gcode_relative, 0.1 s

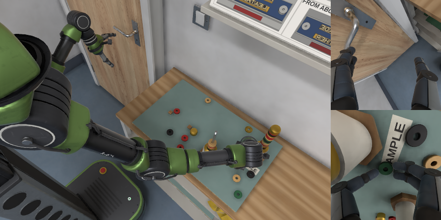R 571 -516 820, 4 2 -100, -94 -34 -5, 28, tips 0 -23 130, 12 22 131, -12 22 130. L 530 257 998, 64 10 -76, -61 -53 -59, 126, tips 0 75 145, 12 -74 147, -12 -74 147. Base. Camera 80 -552 1775, 39 39 -83, 68 -73 -2

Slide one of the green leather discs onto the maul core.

T1 G91 G1 X0.0 Y0.0 Z0.0 A0.0 B0.0 C0.0 S18.8
T1 M100 (thumb) 0.0 1.5 0.0
T1 M100 (index) 0.0 -1.3 0.0
T1 M100 (middle) 0.0 -1.5 0.0
